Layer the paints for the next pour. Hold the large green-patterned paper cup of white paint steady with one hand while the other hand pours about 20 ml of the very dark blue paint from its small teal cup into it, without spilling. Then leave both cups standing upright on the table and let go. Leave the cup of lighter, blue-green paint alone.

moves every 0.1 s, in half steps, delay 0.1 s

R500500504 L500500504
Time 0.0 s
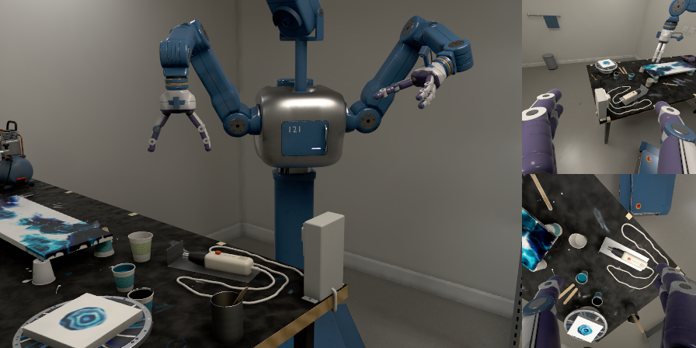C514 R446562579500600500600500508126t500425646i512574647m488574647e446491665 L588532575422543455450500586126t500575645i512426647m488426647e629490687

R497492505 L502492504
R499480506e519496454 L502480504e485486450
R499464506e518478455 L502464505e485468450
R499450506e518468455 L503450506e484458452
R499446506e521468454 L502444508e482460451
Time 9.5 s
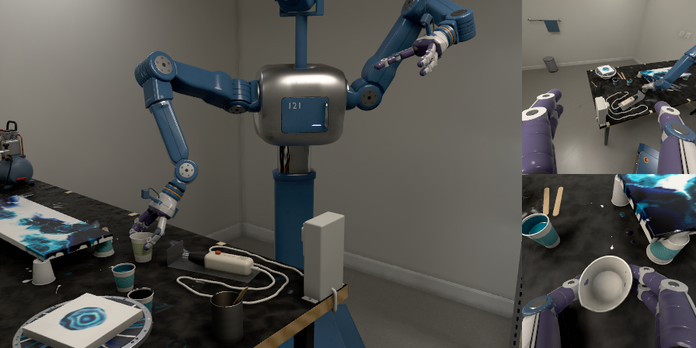C514 R414631586449575458437501578050t500462645i512530646m488530646e420514644 L588512575422543455450500587126t500575645i512426647m488426647e630470687

hold
hold
R493496508
hold
L502500505t500495500i500506500m500506500
R495490509 L497508505t500488500i500512500m500512500
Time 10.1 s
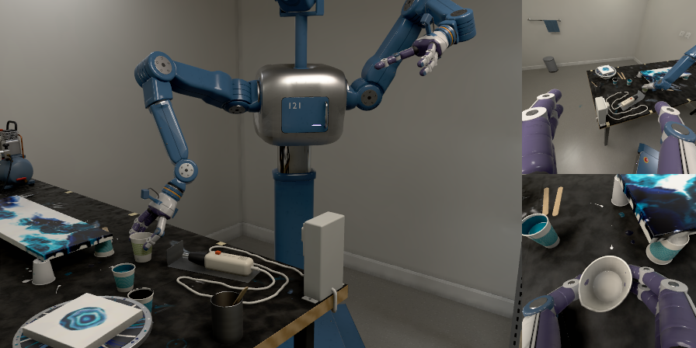C514 R413631586449575458437501578050t500463645i512530646m488529646e420515644 L588512575422543455450500587126t500575645i512426647m488426647e630470687

R498482508500498500500 L490520506t500488500i500512500m500512500
R508464507500494500500 L478542506499502502500t500490500i500511500m500511500
R518448505500490500500 L468564505499504502500t500493500i500511500m500511500
R535434504500482500500 L457584503499506502500t500494500i500511500m500511500
R553428500500474500500 L452594503499506502500t500495500i500511500m500511500
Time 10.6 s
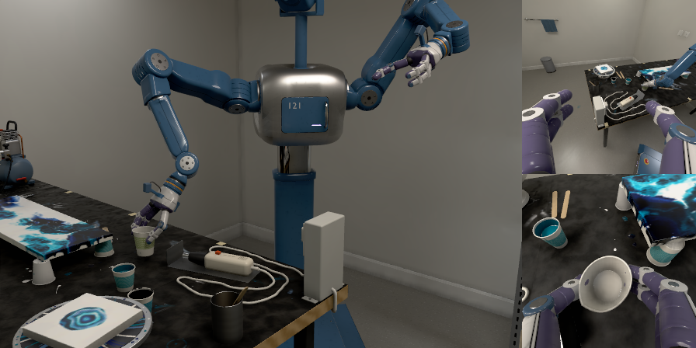C514 R416625586451575456434501575050t500463645i512530646m488529646e416512650 L583520575421542456452500587101t500560646i512442647m488442647e629470684

R565428498501468503500 L450598504498506503500t500494500i500504500m500504500
R576434495499464502500 L450602504498508503500t500493500i500504500m500504500
R582448493500462500500 L451600502499508502500t500492500i500503500m500503500
R585460493500460500500 L449600501499506502500t500496500i500507500m500507500
R584472490500460500500 L448600503499506502500i500502500m500502500
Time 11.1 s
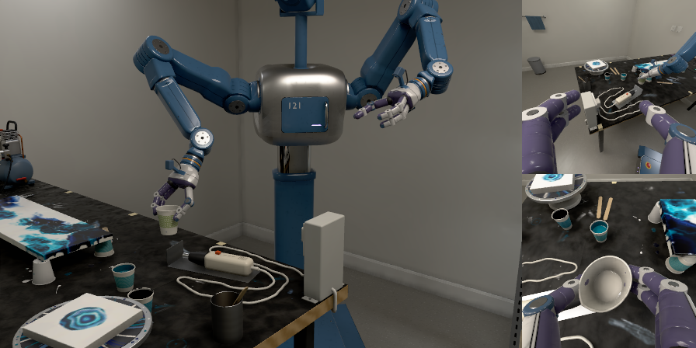C514 R438608582467575443414500551050t500463645i512530646m488529646e422499654 L568549575417540462458500591080t500550646i512453647m488453647e618474663

R587480489501460498500 L448600503498508503500t500498500
R591488489501460498500 L448600503498508503500t500490499i500507499m500507499
R591494489499460497500 L451598502498506503500t500498500i500499500m500499500
R592500488499458497500 L448600503499506502500
R590504487500458500500 L446600502499508502500
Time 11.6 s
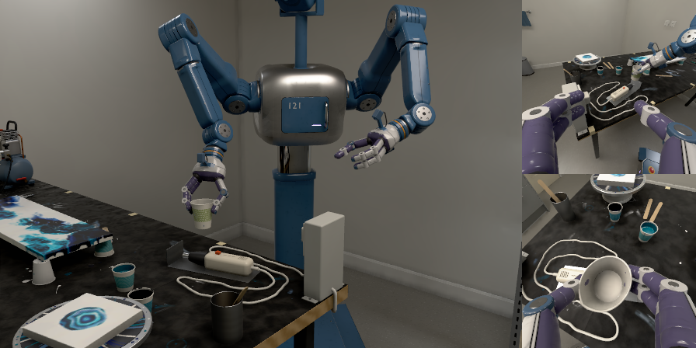C514 R463604578489575434402501518050t500463645i512530646m488529646e448485643 L554576575413538467464500593070t500544646i512457647m488457647e602486642

R590508487500458500500 L445598503498508503500
R592512488501458498500 L448598503498508503500
R596518488501458498500 L447600504498506503500
R595522487499460497500 L446596502499506502500
R595530487499462497500 L450590504499506502500
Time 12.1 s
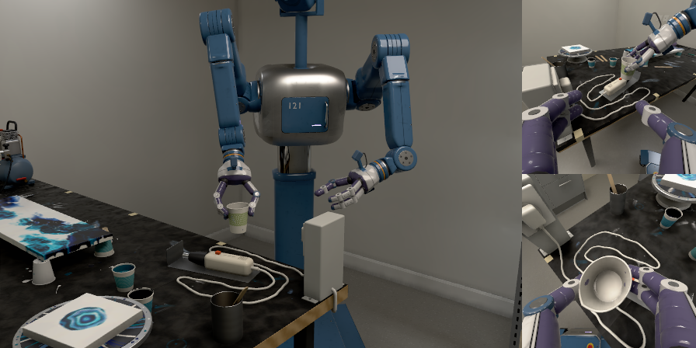C514 R487607573511575435402499482050t500463645i512530646m488529646e477485635 L540602575411535473471500596076t500547646i512454647m488454647e588509627

R590536487499466497500 L457578503499506502500
R584542490501474498500 L468558505499504502500
R570540494502482497500t500505500i500496500m500495499 L477536503499502502500
R549530498 L489516503
R530520501499496497500
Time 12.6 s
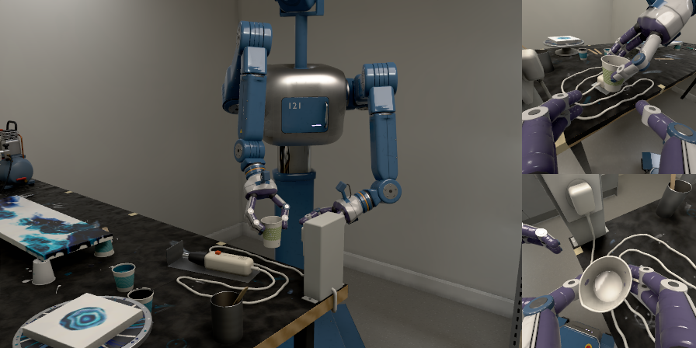C514 R508617570526575439408500461049t500463645i512530646m488529646e498494630 L531619575409534476475499597076t500547646i512454647m488454647e583523623

R515510502
hold
hold
hold
hold
L499496506
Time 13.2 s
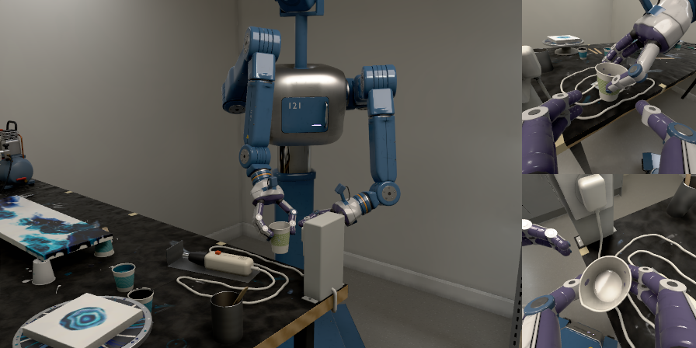C514 R510619569527575439408501460049t500463646i512529647m488529646e500496630 L531619575409534476475500597076t500547646i512454647m488454647e583523623

R504498505 L498494508
hold
hold
hold
L491500504
L481504501
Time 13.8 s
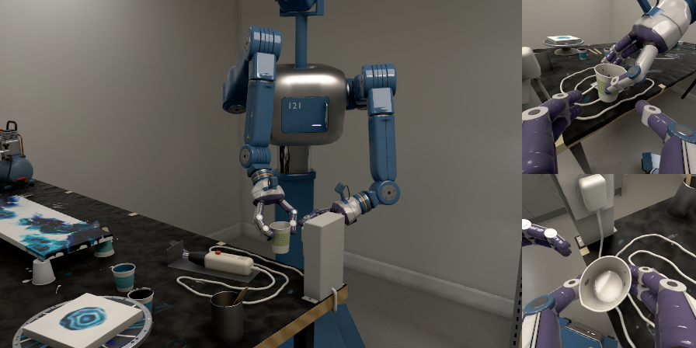C514 R511619569527575439408501460049t500463646i512529647m488529646e501496630 L531618575409534476475500597076t500547646i512454647m488454647e583522623

L465510496
L454514492500502500500
L445516492
L445516492t500495500i500505500m500505500
R502500504 L450514495t500489500i500511500m500511500
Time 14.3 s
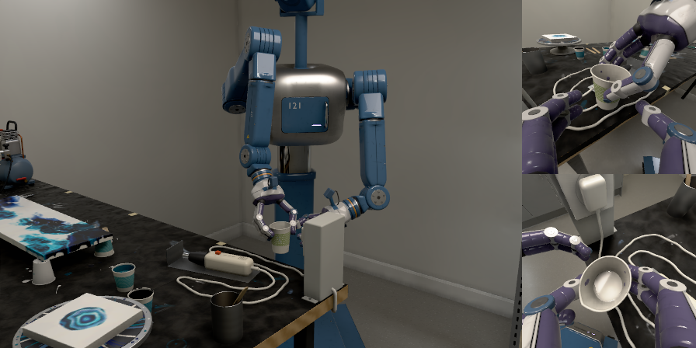C514 R511619569527575439408501460049t500463646i512529647m488529646e501496630 L521622572409534477476500597076t500547646i512454647m488454647e574528623

L461510496i500512500m500512500
L470506499t500489500i500512500m500512500
L481504501t500488500i500512500m500512500
Lt500488500i500500499m500513500
Lt500500499m500509499
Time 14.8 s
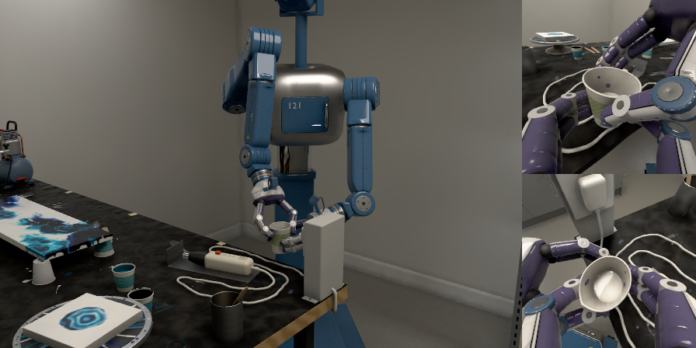C514 R511619569527575439408501460049t500463646i512529647m488529646e501496630 L513625570409534477476500597048t500533646i512467647m488469647e570532624

Lt500496498i500504499m500502499
Lt500494498i500508499m500503498
Li500506500
Li500504500m500504499
hold
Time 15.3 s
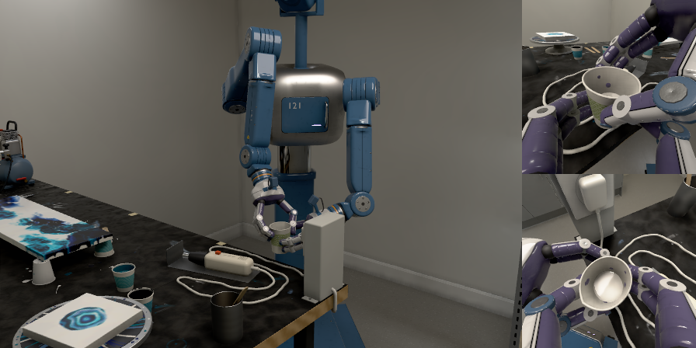C514 R511619569527575439408501460049t500463646i512529647m488529646e501496630 L513625570409534477475500597046t500532646i512467647m488470647e570532624

hold
Rt500502500i500498500m500497500 Lt500495499i500505499
Rt500501500i500501500m500499500
Rt500498500i500503500m500502500
Rt500496500i500505500m500504500
Rt500489500i500514500m500513500
Rt500487500i500515500m500516500
Rt500493500m500512500
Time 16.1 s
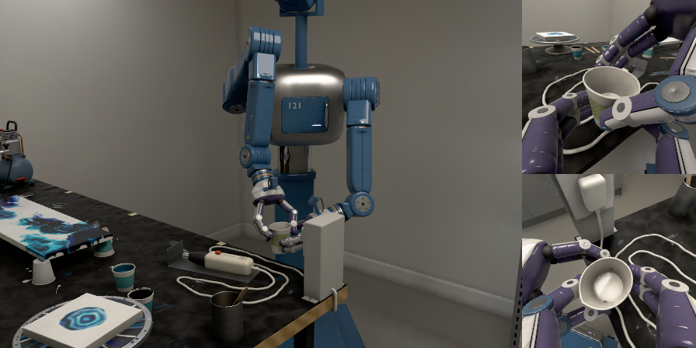C514 R511619569527575439408501460064t500456646i512538647m488537647e501496630 L513625570409534477475500597046t500531646i512468646m488470647e570532624

Rt500499500
L497496505
hold
R501494507t500498500i500503500m500503500
R498488512
R493476524m500503500
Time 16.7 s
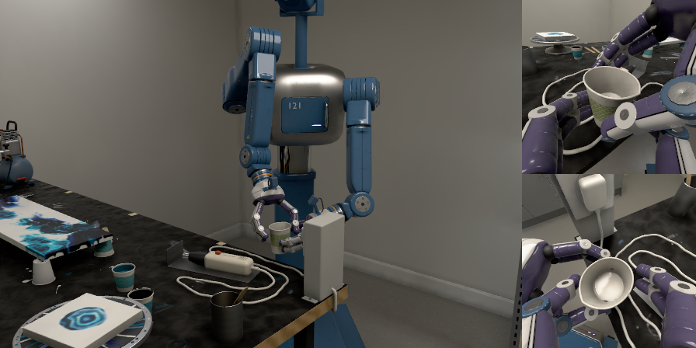C514 R511618569527575439408501460079t500451646i512547647m488547647e501495630 L513625570409534477475500597045t500531646i512468646m488470647e570532624

R488464534
R484450544
R480442551
R477440549
R469448538500502500500
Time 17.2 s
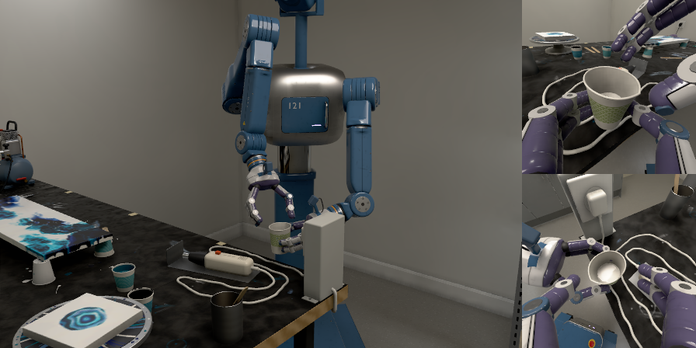C514 R507609578527575439408501460082t500450646i512549647m488549647e499486637 L513625570409534477476500597045t500531646i512468646m488470647e570532624

R459466516498504499500
R446486490497506498500
R431504463495510497500
R420518446494514499500
R414526437493516501500
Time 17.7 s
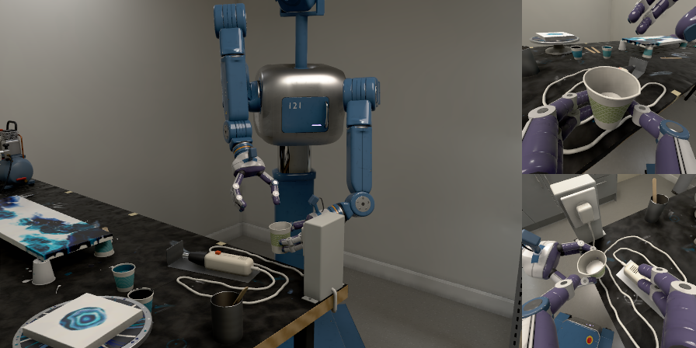C514 R493602577525572436406501465082t500450646i512549647m488549647e466482639 L513625570409534477475500597045t500531646i512468646m488470647e570532624

R411528434493516501500
R411528434493514501500
R411526434491514500500
R411526434491516500500
R411528434493516501500
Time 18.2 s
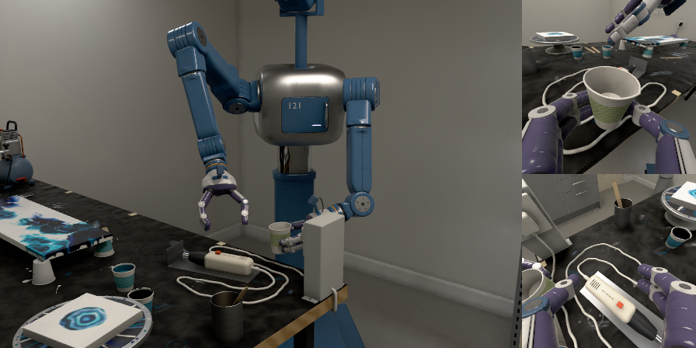C514 R471610558517568429403500476082t500450646i512549647m488549647e443498635 L513625570409534477475500597045t500531646i512468646m488470647e570532624

R415526436493516501500
R414526433491516500500
R416524434491516500500
R416526434493516501500
R421524437494514499500
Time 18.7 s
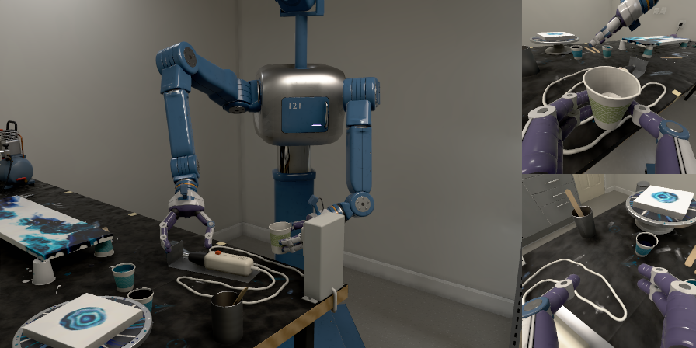C514 R448618540508563423401500490082t500450646i512549647m488549647e439511629 L513625570409534477475500597045t500531646i512468646m488470647e570532624

R425522442494514499500
R438516451493512501500
R457510466495508502500
R478506483496506500500
R493500496
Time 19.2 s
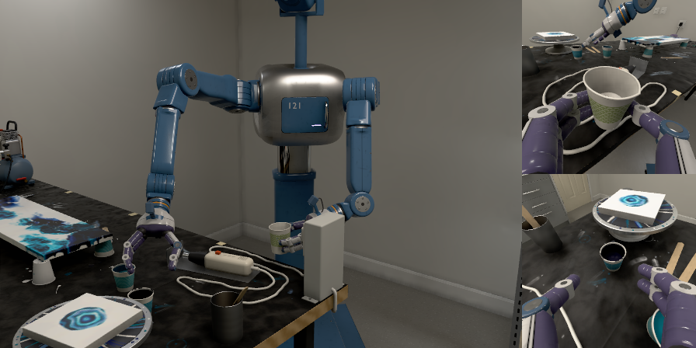C514 R432623526501559420400500499082t500450646i512549647m488549647e440523625 L513625570409534477475500597045t500531646i512468646m488470647e570532624

hold
hold
hold
R502502501
R502506492
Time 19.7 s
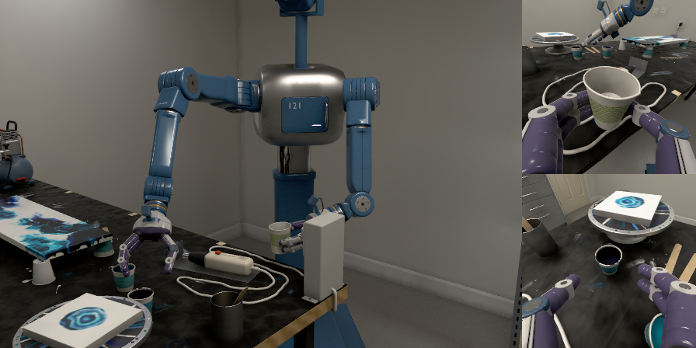C514 R431624525501559419400501500082t500450646i512549647m488549647e441524624 L513625570409534477475500597045t500531646i512468646m488470647e570532624

R505514480
R506522469499502502500
R507530463
R507530463t500507500i500495500m500494500
R507524472t500513500i500489500m500488500
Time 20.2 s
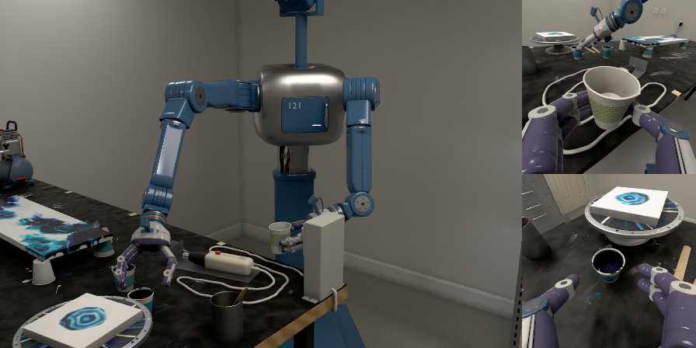C514 R431630515500559419400500500082t500450646i512549647m488549647e449537619 L513625570409534477475500597045t500531646i512468646m488470647e570532624

R507518483500500500500m500488500
R507512495i500489500m500488500
R508506507500500500500t500511500i500488500m500488500
Rt500512500i500488500m500488500
R508494523t500512500i500487500m500488500
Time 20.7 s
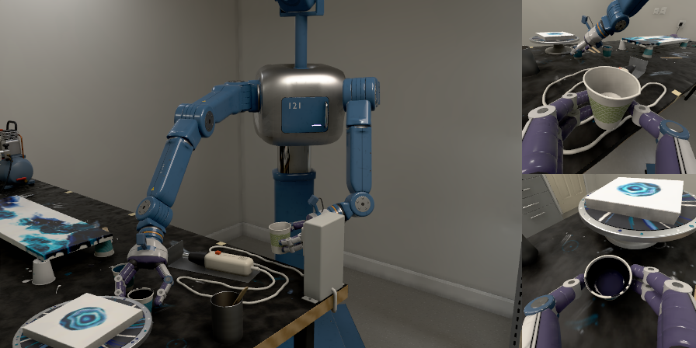C514 R431635507500559420400501500049t500466646i512533647m488532647e452549618 L513625570409534477475500597045t500531646i512468646m488470647e570532624

Rt500510500i500487500
Rt500504498i500498499m500498499
Rt500507497i500498498m500497498
hold
hold
